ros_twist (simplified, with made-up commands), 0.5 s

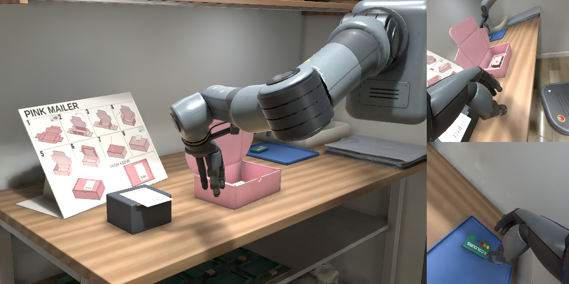R 628 -569 877, -1 -1 -100, 99 -15 -1, 50, tips 17 13 123, 27 79 125, 6 80 124, -16 80 121. L 391 202 914, -16 -8 -98, -42 91 0, 31, tips 17 -23 124, 26 -71 125, 6 -71 125, -15 -71 121. Base. Camera -160 1202 1292, 48 -85 -23, -87 -49 1

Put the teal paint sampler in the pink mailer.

right_twist: {linear: {x: -0.008, y: 0.049, z: -0.057}, angular: {x: 0.00, y: 0.00, z: 0.03}}
right_gripper: {position: 0.050}
right_thumb: {thumb_x: 0.000, thumb_y: 0.000, thumb_z: 0.000}
right_index: {index_x: 0.000, index_y: 0.000, index_z: 0.000}
right_middle: {middle_x: 0.000, middle_y: 0.000, middle_z: 0.000}
right_ring: {ring_x: 0.000, ring_y: 0.000, ring_z: 0.000}
left_twist: {linear: {x: 0.000, y: 0.000, z: 0.000}, angular: {x: 0.00, y: 0.00, z: 0.00}}
left_gripper: {position: 0.031}
left_thumb: {thumb_x: 0.000, thumb_y: 0.000, thumb_z: 0.000}
left_index: {index_x: 0.000, index_y: 0.000, index_z: 0.000}
left_middle: {middle_x: 0.000, middle_y: 0.000, middle_z: 0.000}
left_ring: {ring_x: 0.000, ring_y: 0.000, ring_z: 0.000}
cmd_vel: {linear: {x: 0.000, y: 0.000}, angular: {z: 0.000}}
